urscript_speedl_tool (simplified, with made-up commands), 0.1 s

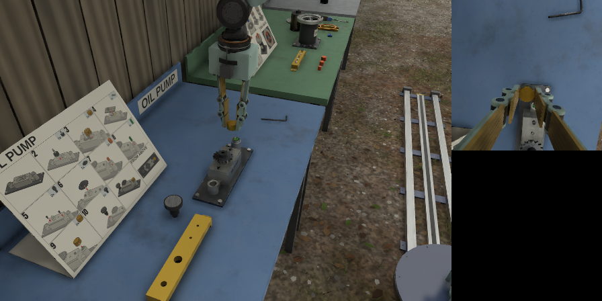R 16 594 948, -2 100 2, 92 2 -40, 32. Camera 700, 0 60 80, 100 1 0

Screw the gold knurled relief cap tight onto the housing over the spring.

speedl(in_tool([-0.081, 0.064, 0.013, 0.01, 0.03, -0.05]), a=5)
rq_move(228)
